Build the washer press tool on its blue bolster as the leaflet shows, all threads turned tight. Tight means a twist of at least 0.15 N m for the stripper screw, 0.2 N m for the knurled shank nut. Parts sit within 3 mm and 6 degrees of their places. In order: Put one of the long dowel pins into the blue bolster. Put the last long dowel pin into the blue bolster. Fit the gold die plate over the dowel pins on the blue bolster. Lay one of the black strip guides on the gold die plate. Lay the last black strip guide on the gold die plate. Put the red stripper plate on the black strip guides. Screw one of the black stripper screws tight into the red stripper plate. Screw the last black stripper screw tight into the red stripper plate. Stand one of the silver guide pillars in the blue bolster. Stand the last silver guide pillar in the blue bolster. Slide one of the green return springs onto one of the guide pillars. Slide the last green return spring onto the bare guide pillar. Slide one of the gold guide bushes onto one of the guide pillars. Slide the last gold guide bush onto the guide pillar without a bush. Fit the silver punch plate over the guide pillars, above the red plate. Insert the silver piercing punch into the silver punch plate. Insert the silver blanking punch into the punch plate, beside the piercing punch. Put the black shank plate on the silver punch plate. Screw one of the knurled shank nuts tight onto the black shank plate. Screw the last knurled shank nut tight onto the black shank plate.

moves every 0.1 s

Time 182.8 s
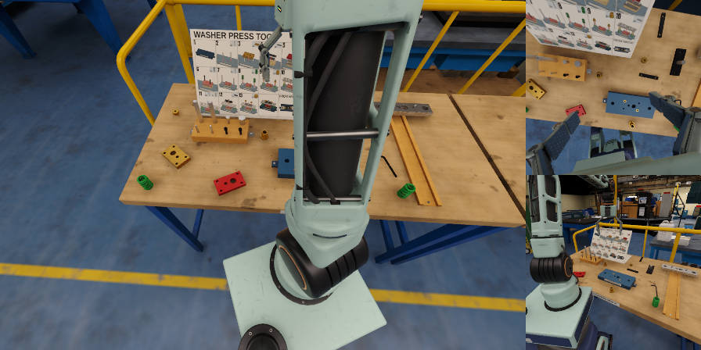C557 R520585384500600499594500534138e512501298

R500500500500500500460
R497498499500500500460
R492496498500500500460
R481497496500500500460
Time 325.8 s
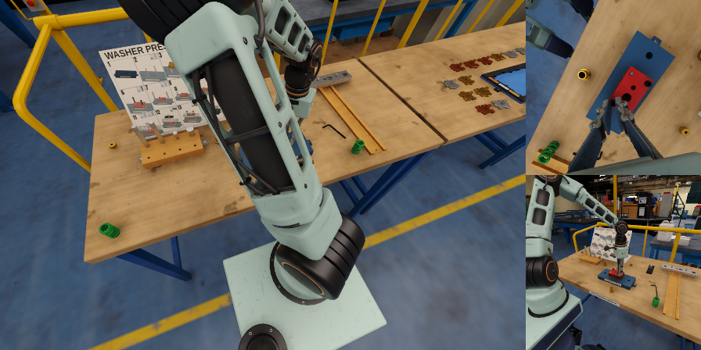C557 R522634370499600499411500546011e482516309

R500501499499516499500e468523505
hold
hold
R500501499500485499511e494505501
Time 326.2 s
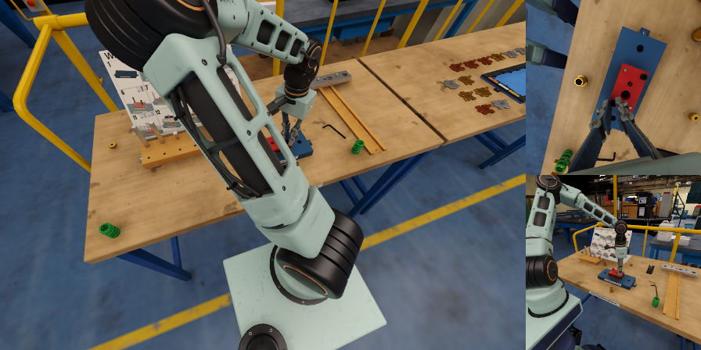C557 R522634370499600499419500558011e474521311

R500501499500469499500
R500500500500457500500e511491498
R502499500500451501500
R500500500500448501500e529479495
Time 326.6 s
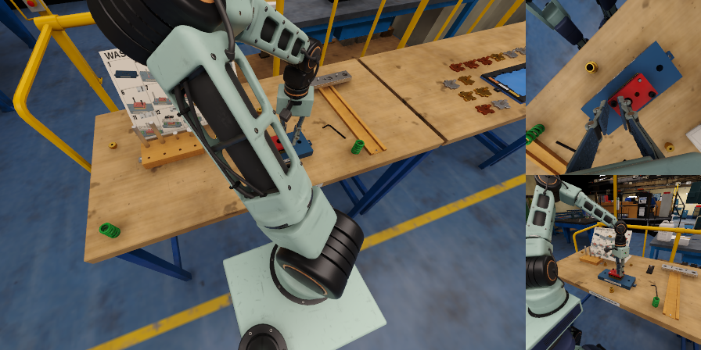C557 R522634370500600499400500503022e478518310

R499500500501447500500
R500499501501446500500
R500499500500447501500
R500500500500447501500
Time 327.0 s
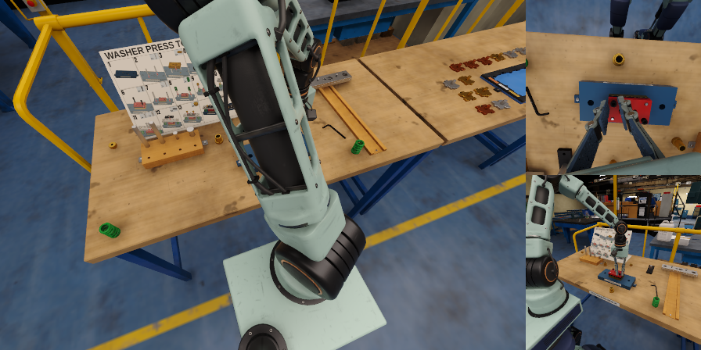C557 R522634370500600499428499430022e490511308

R500500500501446501500
R500500499501447500500
R500500500500448500500
R500500500500447501500
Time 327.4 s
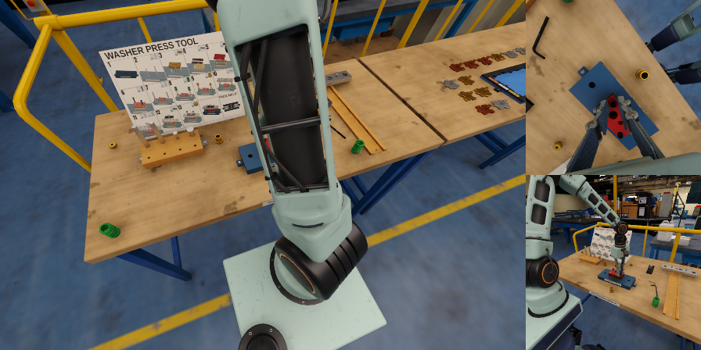C557 R522634370499600499501499400022e499507308

R500499500500446501500
R500499499500447500500
R500500500501448500500
R500500500501447501500
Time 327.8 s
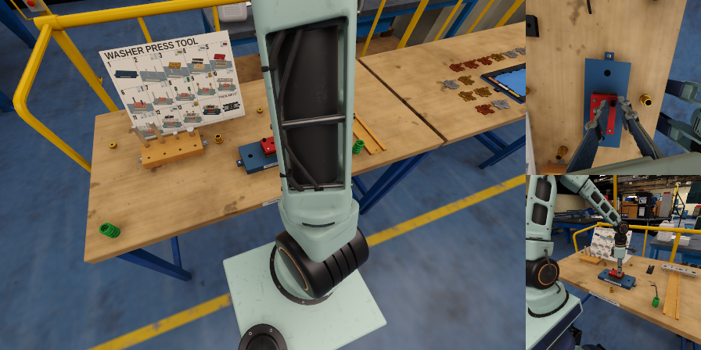C557 R522634370499600499573500431022e506505307

R500500500500447501500
R500500500500447500500
R500500500500447500500
R500500500500447501500
